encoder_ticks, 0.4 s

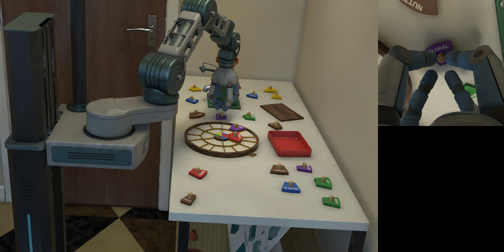R joints -25 -35 45 82 0 53 38, 442 468 56, 0 -1 -100, 93 37 0, 23, tips 0 -21 158, 21 0 158, 0 21 157, -21 0 158. Torso joints 591. Base. Camera 261 -1421 783, 3 92 -40, 100 0 6
1767,1647,2564,2976,2051,2657,2485,23,0,-21,158,21,0,158,0,21,157,-21,0,158,591,0,0,2048

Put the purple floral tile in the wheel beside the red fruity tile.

1768,1645,2574,2982,2048,2637,2484,23,0,-21,158,21,0,158,0,22,157,-21,0,158,591,0,0,2048
